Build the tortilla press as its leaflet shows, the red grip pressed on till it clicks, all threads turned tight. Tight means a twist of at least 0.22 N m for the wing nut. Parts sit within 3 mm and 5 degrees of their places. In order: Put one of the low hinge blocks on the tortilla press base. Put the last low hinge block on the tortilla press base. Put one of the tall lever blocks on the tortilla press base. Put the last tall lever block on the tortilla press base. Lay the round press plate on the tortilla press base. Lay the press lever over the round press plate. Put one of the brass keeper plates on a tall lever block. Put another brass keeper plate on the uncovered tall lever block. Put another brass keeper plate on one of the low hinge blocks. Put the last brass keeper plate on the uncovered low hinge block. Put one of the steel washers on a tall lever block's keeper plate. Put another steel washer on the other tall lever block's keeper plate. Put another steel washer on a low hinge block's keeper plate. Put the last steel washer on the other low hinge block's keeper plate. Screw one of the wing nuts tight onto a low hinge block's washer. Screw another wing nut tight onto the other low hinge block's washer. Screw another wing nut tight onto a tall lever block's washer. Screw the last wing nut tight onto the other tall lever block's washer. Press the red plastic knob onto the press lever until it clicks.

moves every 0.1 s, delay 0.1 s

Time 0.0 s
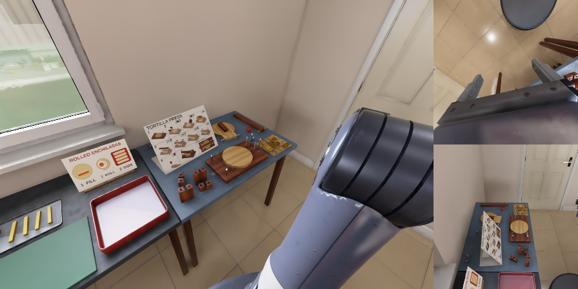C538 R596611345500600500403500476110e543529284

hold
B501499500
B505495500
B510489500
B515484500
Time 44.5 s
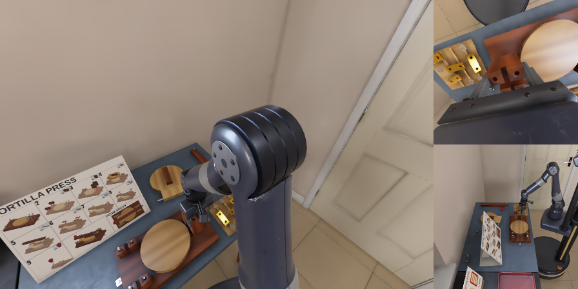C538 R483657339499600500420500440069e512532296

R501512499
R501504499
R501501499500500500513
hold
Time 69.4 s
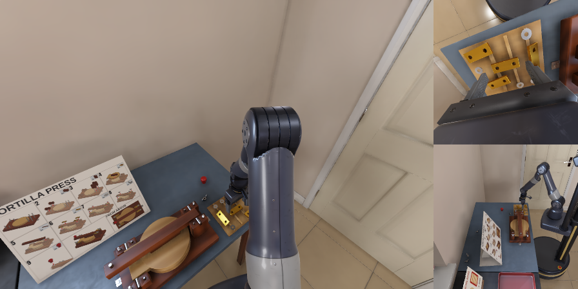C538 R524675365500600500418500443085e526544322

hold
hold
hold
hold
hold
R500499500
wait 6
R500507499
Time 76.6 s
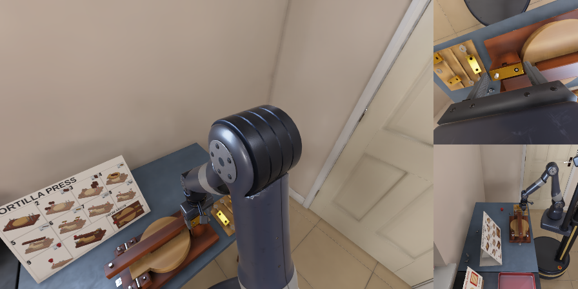C538 R484656339500600500420500440078e513532295

R541489500
R551500503500498500500
R552509507500498500500
R551517512500498500500
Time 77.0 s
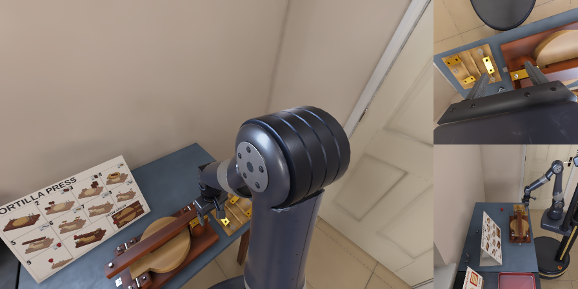C538 R499651340500600500421500438081e521529289

R549521516500498500503
R547523520500498499500
R545525523501497499500
R541526527
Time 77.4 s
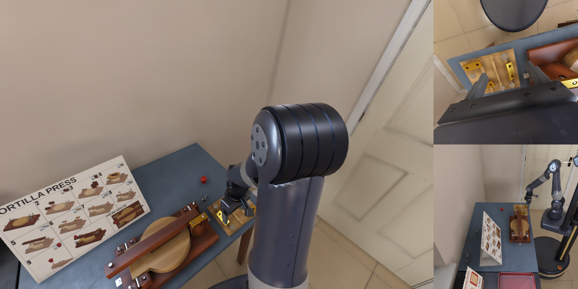C538 R520660346499600499423499436084e526532299

R538526530500498499500
R534524531500498499500
R528522528
R518515520501499499500
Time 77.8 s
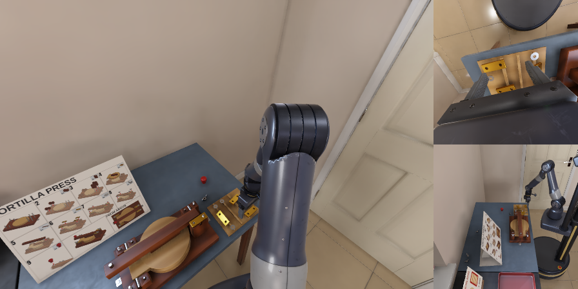C538 R537671358499600499425499433084e534540316

R510509512
R504503505
hold
hold
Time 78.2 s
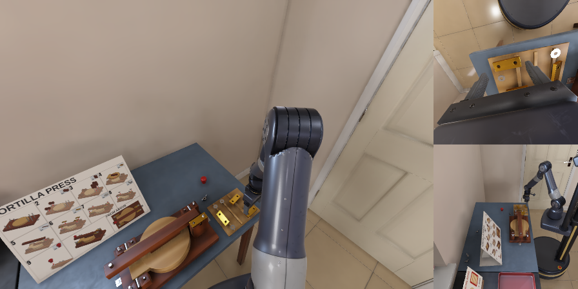C538 R542675364500600500426500433084e537544322

hold
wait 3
R500506498498500504500
R499513497495500508500
R499516498494500508500
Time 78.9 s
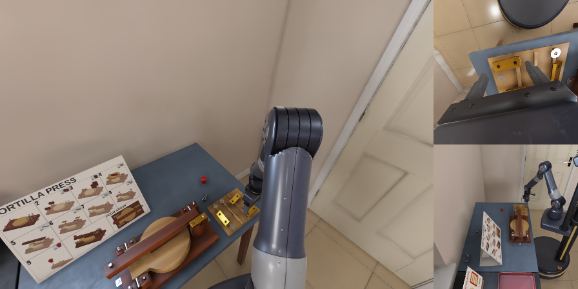C538 R542676364498600499426498433084e538545323

R499516498496500507500
R499511498498500504500
R500507499
hold
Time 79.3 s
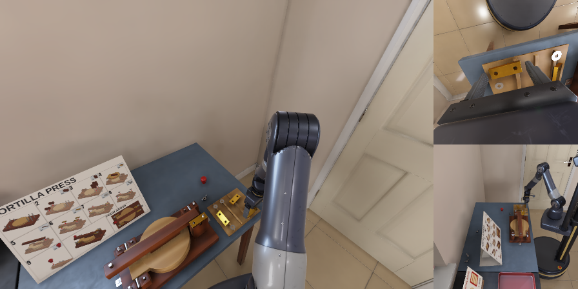C538 R541683364488599492427486433084e541550329

hold
hold
R500500499500500500475
hold
hold
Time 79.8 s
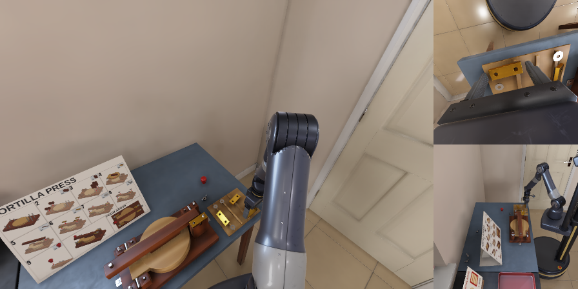C538 R541684364488599492427486433083e541551330

hold
hold
hold
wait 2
R498488499502500498500
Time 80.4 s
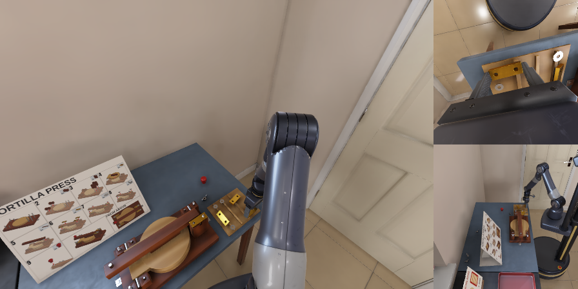C538 R541684364488599492427486433069e541551330

R494477499504501496500
R482469498506501494500
R471466497506501492500
R463467495504501494500
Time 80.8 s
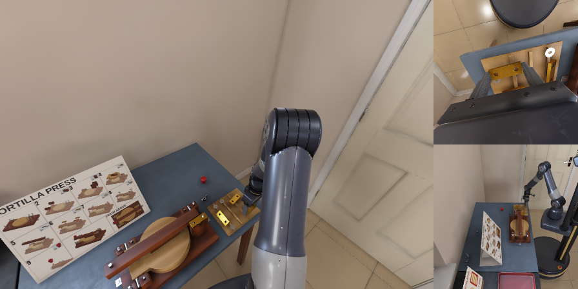C538 R537675363493600498426494433069e536544322

R459470493501502498500
R456472492
R455475492499501501500
R453477493499502501500
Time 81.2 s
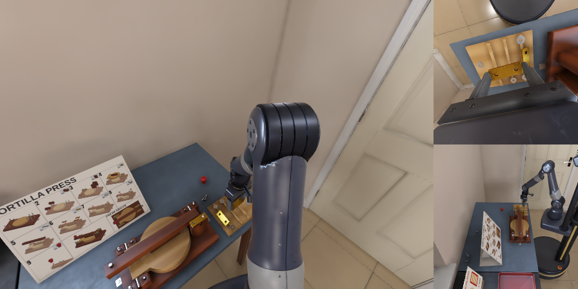C538 R520662361500600502424501435069e526536310

R453478493
R452480492499502500500
R451482492
R451486492499502501500
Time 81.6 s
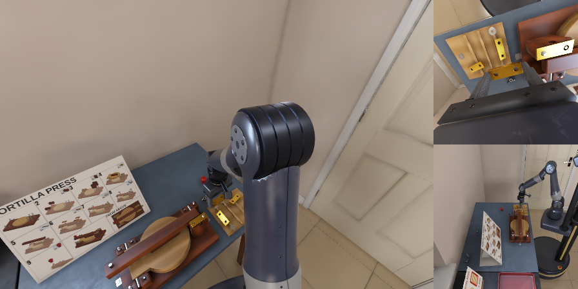C538 R499652358500600501422501437069e518533302

R452489492
R456497493500501501500
R463505494500501500500
R478509496
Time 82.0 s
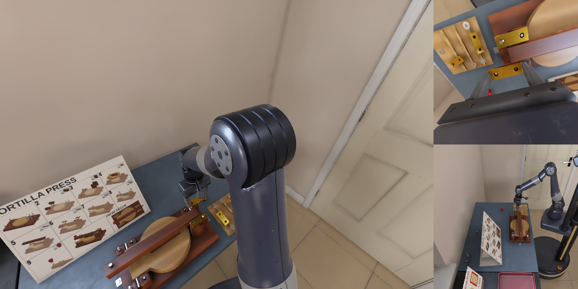C538 R478648354500600501421500439069e511534300

R492509498499501501500
hold
hold
hold
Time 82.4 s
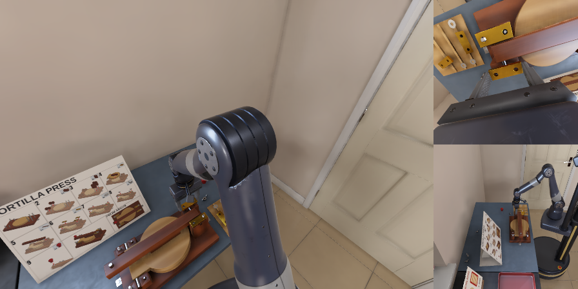C538 R472651353500600500420500440069e507536302

R501500500
hold
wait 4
R501500500
R502501500501499499500
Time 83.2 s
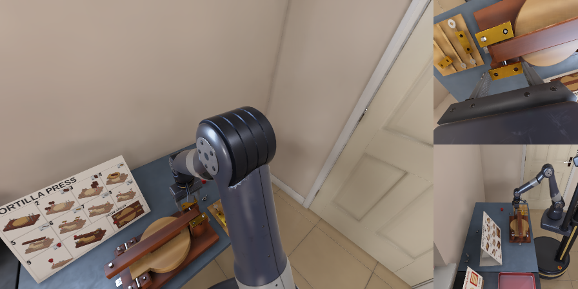C538 R472652353500600500420500440069e507536303

R502503500
R501504499500500500500
R501505500
R501505500
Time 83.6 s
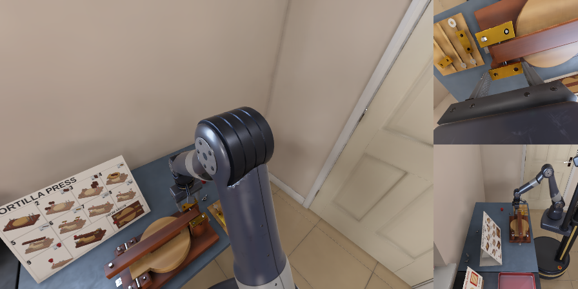C538 R473653354501600500421501439069e507536303

R501505499
R501505499
R501505500
R501505500
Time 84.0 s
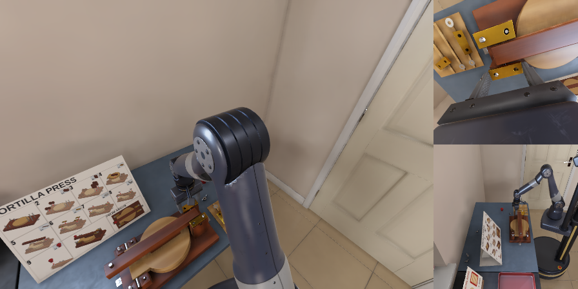C538 R473656354500600500420500440069e506537305

hold
hold
R501500499
hold
hold
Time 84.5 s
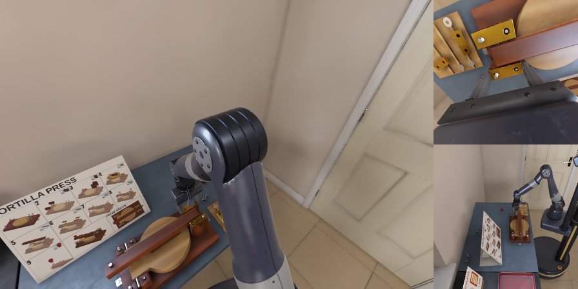C538 R473657354500600500420500440069e505538305

R501500499500500500510
R501500499500500500509
R501500500
hold
R502494501
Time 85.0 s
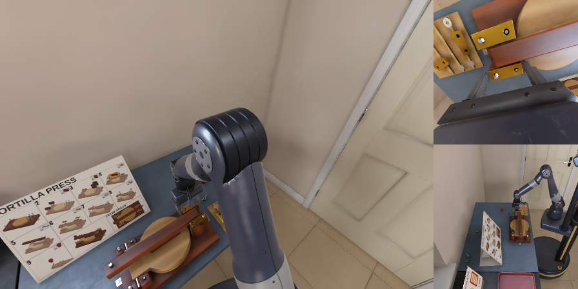C538 R473657354500600500420500440078e505538305

R505483502
R515478507500498500500
R529480515501496500503
R540488521501495501504
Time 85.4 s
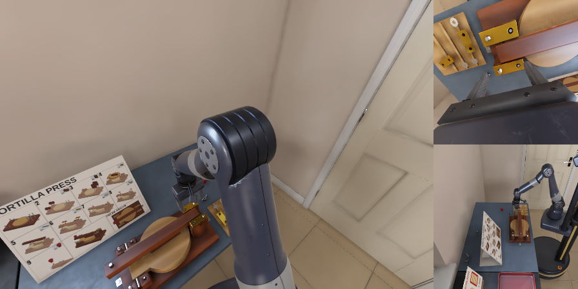C538 R476652355500600500421500439078e509536303

R545498524500495501500
R545508524500495500500
R544514524501494500500
R544517523502494500500
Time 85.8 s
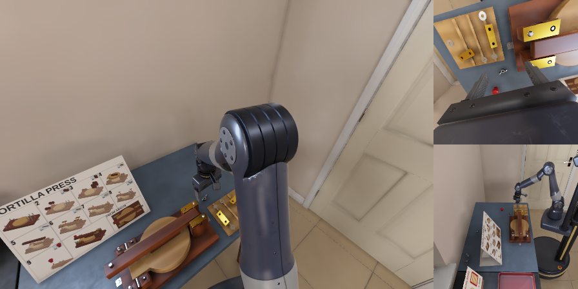C538 R494650365499600501426499433082e516535306

R543520522501495500500
R541524521501495500503
R539528520501495500500
R534530518501496500500
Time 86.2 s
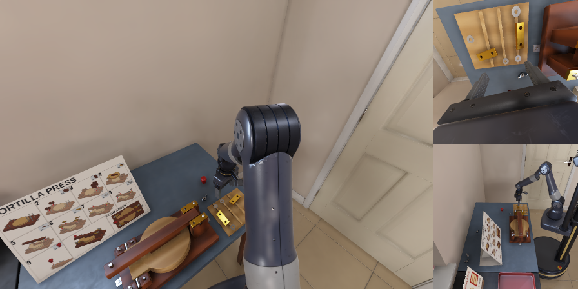C538 R512659375498600502432500427083e523540316

R527530514501497500500
R518526509501498500500
R508517503
R502509500
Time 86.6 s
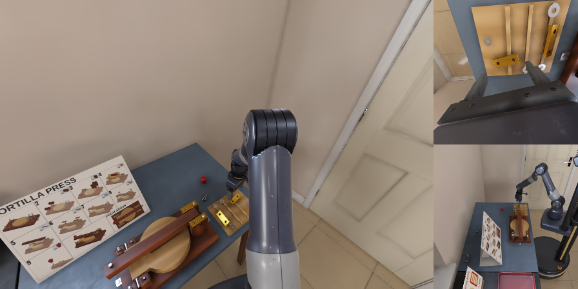C538 R524672381497600502436500423085e528548327

hold
hold
hold
hold
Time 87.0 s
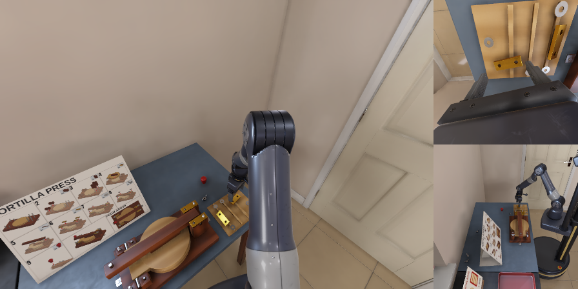C538 R525674381497600502436500423085e528549329

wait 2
R500506498496499504500
R499513497492499508500
R498517498491500509500
R498516497492500508500
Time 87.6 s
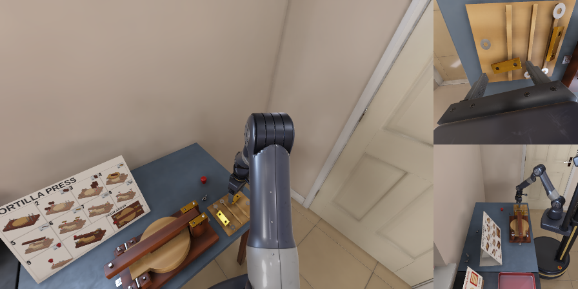C538 R524678381490599495437490423085e530552332

R499511498
R500507499
R500503499500500500500
hold
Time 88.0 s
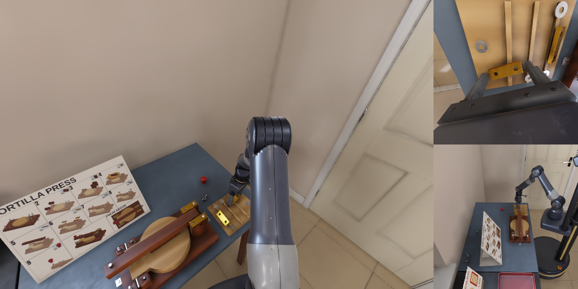C538 R524683380485598489438482424085e532557337

hold
R501499499500500500474
hold
hold
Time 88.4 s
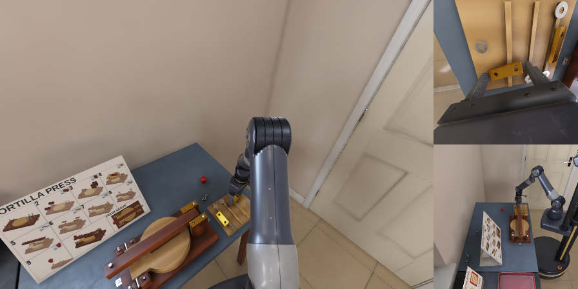C538 R524683380485598489438482424078e532558337

hold
hold
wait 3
R499491493503501498500
R498483485506501495500
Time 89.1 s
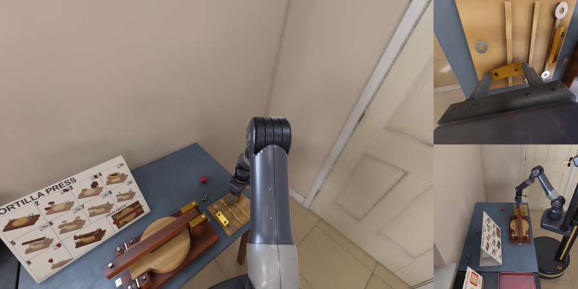C538 R524683380485598489438482424069e532558337

R494480471509502492500
R490482459509503491500
R486485452506502494500
R483487450502502498500
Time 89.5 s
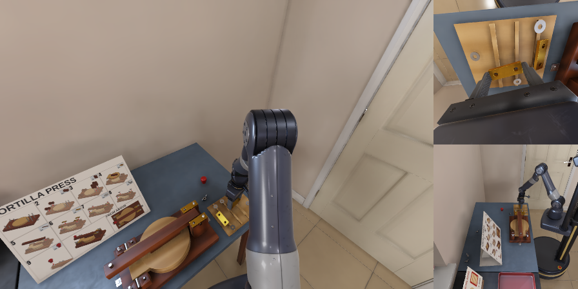C538 R521676369495600501434498425069e527546324

R480488450499503499500
R478489451499503500500
R474490452499502500500
R472491454499502500500
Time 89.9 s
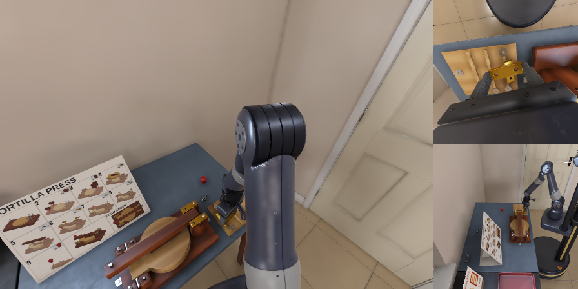C538 R512671347498600503431501427069e521537310

R470492456499503500500
R468492458499503500500
R465492460498503500500
R462492461498503500500
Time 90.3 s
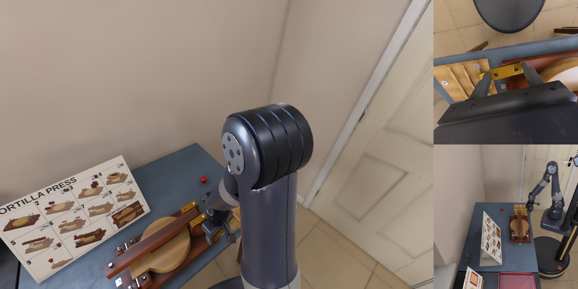C538 R499667328499600503428501430069e516532296

R459493464499503500500
R457494467499502501500
R456495470498502501500
R454495472498503500500
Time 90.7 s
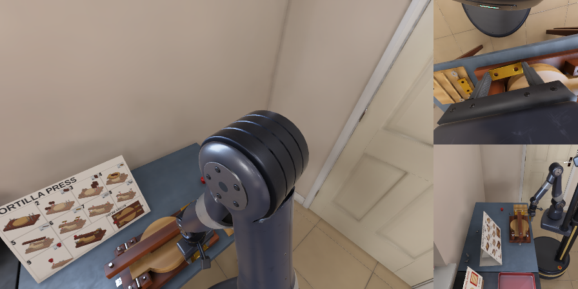C538 R484665314500600503426502433069e510530287

R452496475498503500500
R450496477499503500500
R449497479499503500500
R449498482499502500500
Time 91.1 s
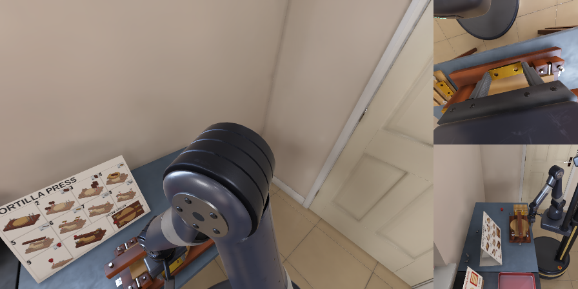C538 R461663301500600501423501437069e501532282

R452500485499502500500
R458502489499502500500
R473503493
R486503497499501501500
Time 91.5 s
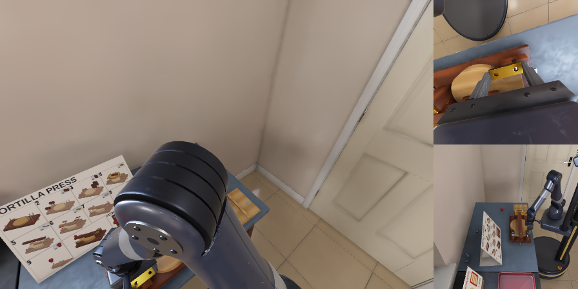C538 R441663294501600501421501439069e489537280

R495502499
hold
R500499500
hold
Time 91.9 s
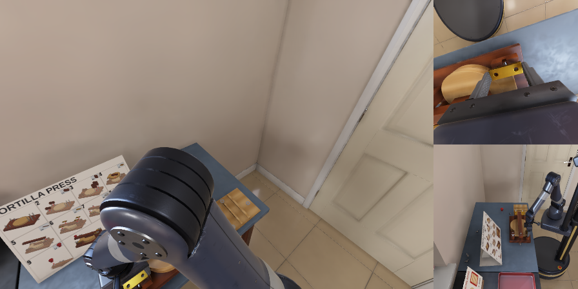C538 R437664293500600500420500440069e486539280

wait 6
R502499501
hold
hold
hold
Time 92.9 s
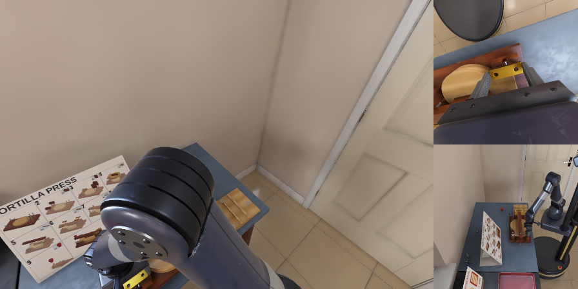C538 R437664293500600500420500440069e486539280

R501501500
R501502500
R501504500500500501500
R501505500
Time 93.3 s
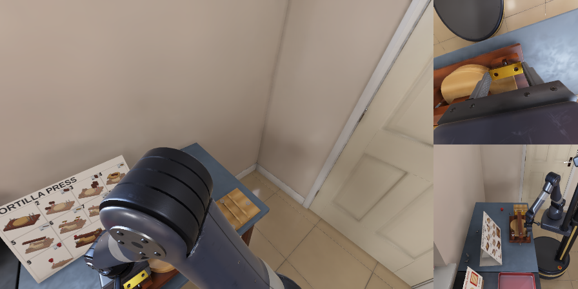C538 R437665293500600500420500440069e486539281

R502505500
R501505500
R501505500
R501505500
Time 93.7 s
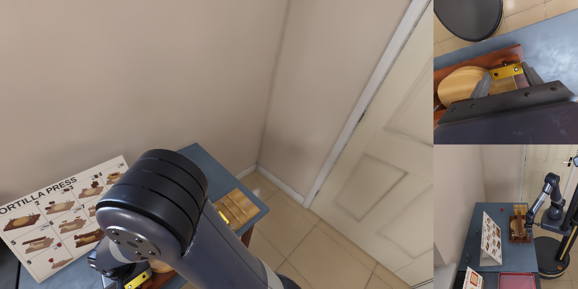C538 R437667293499600500420499440069e484540281

R501505500
R501504501
R501502501
R502500500501500500500
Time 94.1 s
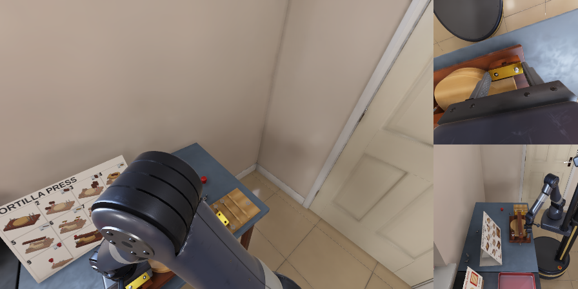C538 R437670293499600499420499440069e482541282

R502500500
hold
hold
R501500500500500500510
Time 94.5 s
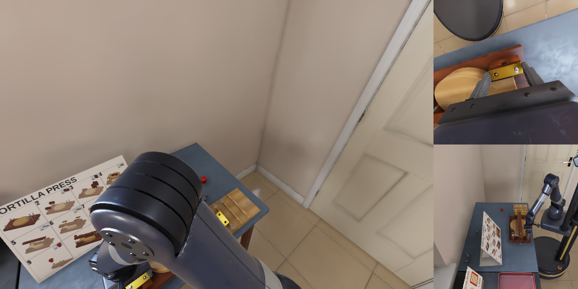C538 R437670293499600500420500440069e482541281

R501500500500500500509
hold
hold
R501494501
R501484501
